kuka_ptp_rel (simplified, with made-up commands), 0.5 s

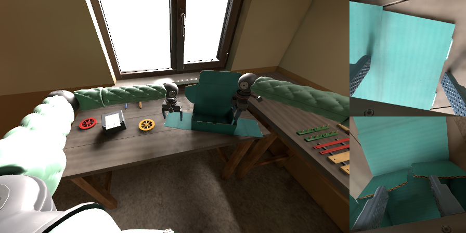R joints 84 40 -91 99 84 -86 -39, 799 -148 91, 0 0 -100, -99 -15 0, 60. L joints 70 50 -82 107 77 -84 60, 737 222 16, 0 -6 -100, -6 100 -6, 102. Torso joints 589. Base. Head 17 42. Camera 140 26 604, 71 22 -67, 29 -96 0

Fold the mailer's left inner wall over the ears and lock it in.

R: PTP_REL {A1 -0.01, A2 0.00, A3 0.00, A4 -0.06, A5 0.02, A6 0.01, A7 -0.06}
R: GRIP(63.0)
L: PTP_REL {A1 -0.56, A2 1.01, A3 -0.07, A4 3.35, A5 -6.36, A6 2.89, A7 3.08}
L: GRIP(100.4)
SET_base({forward 0.0, left 0.2, turn_left 0.05})
